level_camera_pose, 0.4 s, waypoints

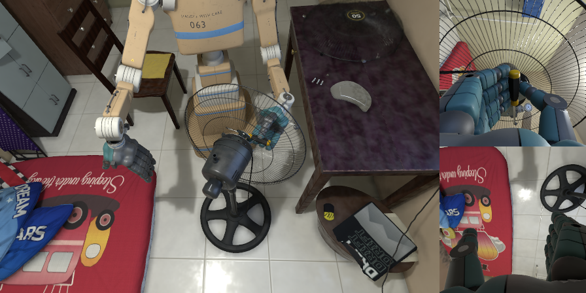R -466 908 462, -16 99 -6, 98 16 -8, 156, tips 0 -96 181, 43 93 184, 14 93 184, -14 93 184, -43 93 184. L 91 858 542, -49 -20 -85, 14 -98 15, 16, tips 0 26 180, 43 -16 183, 14 -16 183, -14 -16 183, -43 -16 183. Camera 1695, -8 86 51, 100 9 0
R383727366484599494598516492156t500500500i500500500m500500500r500500500l500500500 L523715386451480415514402515016t500500500i500500500m500500500r500500500l500500500

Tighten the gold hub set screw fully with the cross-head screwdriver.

R383727366484598494598516492156 L539714376446508416501400490001t500474489i500511496m500512495r500512495l500511496
